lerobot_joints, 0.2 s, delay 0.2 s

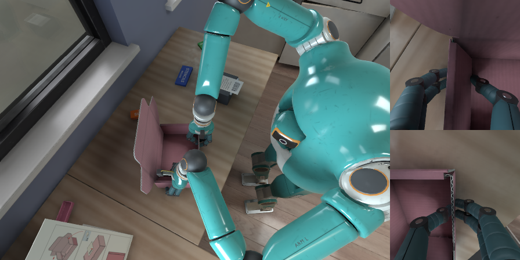R joints 135 29 -132 108 -62 30 76, 419 -23 44, 10 9 -99, -99 -2 -11, 0, tips 0 -8 144, 12 6 145, -12 5 145. L joints 70 48 -60 107 -130 87 -22, 528 138 27, 42 4 -91, -1 -100 -5, 37, tips 0 37 145, 12 -18 146, -12 -16 146. Torso joints 473. Base. Camera 406 337 824, 3 -47 -88, -100 1 -4
{"right_j1.pos": 135.1, "right_j2.pos": 29.1, "right_j3.pos": -132.1, "right_j4.pos": 108.0, "right_j5.pos": -61.9, "right_j6.pos": 29.6, "right_j7.pos": 76.3, "right_grip.pos": 0, "right_thumb_x.pos": 0.0, "right_thumb_y.pos": -8.3, "right_thumb_z.pos": 143.6, "right_index_x.pos": 11.5, "right_index_y.pos": 5.6, "right_index_z.pos": 145.0, "right_middle_x.pos": -11.5, "right_middle_y.pos": 4.7, "right_middle_z.pos": 145.0, "left_j1.pos": 70.3, "left_j2.pos": 47.7, "left_j3.pos": -59.6, "left_j4.pos": 106.9, "left_j5.pos": -129.6, "left_j6.pos": 87.3, "left_j7.pos": -21.6, "left_grip.pos": 29, "left_thumb_x.pos": 0.0, "left_thumb_y.pos": 37.3, "left_thumb_z.pos": 145.4, "left_index_x.pos": 11.5, "left_index_y.pos": -17.6, "left_index_z.pos": 146.2, "left_middle_x.pos": -11.5, "left_middle_y.pos": -16.2, "left_middle_z.pos": 146.4, "t1.pos": 472.9, "forward.pos": 0.0, "left.pos": 0.0, "turn_left.pos": 0.0}

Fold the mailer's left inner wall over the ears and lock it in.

{"right_j1.pos": 134.4, "right_j2.pos": 28.5, "right_j3.pos": -132.3, "right_j4.pos": 107.7, "right_j5.pos": -62.1, "right_j6.pos": 29.4, "right_j7.pos": 76.3, "right_grip.pos": 0, "right_thumb_x.pos": 0.0, "right_thumb_y.pos": 19.1, "right_thumb_z.pos": 126.3, "right_index_x.pos": 11.5, "right_index_y.pos": -16.1, "right_index_z.pos": 132.4, "right_middle_x.pos": -11.5, "right_middle_y.pos": -16.2, "right_middle_z.pos": 133.6, "left_j1.pos": 69.3, "left_j2.pos": 49.1, "left_j3.pos": -58.3, "left_j4.pos": 106.9, "left_j5.pos": -128.4, "left_j6.pos": 85.1, "left_j7.pos": -22.5, "left_grip.pos": 24, "left_thumb_x.pos": 0.0, "left_thumb_y.pos": 35.8, "left_thumb_z.pos": 145.6, "left_index_x.pos": 11.5, "left_index_y.pos": -11.4, "left_index_z.pos": 146.2, "left_middle_x.pos": -11.5, "left_middle_y.pos": -9.2, "left_middle_z.pos": 146.4, "t1.pos": 472.3, "forward.pos": 0.0, "left.pos": 0.2, "turn_left.pos": 0.0}
